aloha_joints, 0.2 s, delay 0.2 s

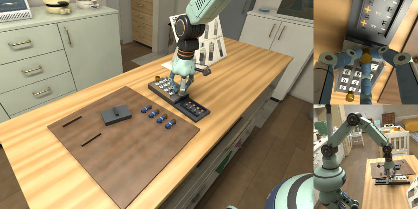R joints 16 35 97 4 39 -91, 484 -147 54, 0 0 -100, 31 95 0, 16, tips 0 -15 146, 14 8 146, -15 9 146. Torso joints 262. Base. Camera 144 361 467, 52 -57 -63, -71 -70 4
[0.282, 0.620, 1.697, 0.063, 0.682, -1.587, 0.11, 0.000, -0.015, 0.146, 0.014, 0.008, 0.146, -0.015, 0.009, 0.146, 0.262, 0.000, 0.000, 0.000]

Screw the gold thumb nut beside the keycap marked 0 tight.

[0.281, 0.619, 1.695, 0.063, 0.687, -0.797, 0.01, 0.000, 0.005, 0.135, -0.011, -0.006, 0.128, 0.010, -0.007, 0.129, 0.262, 0.000, 0.000, 0.000]
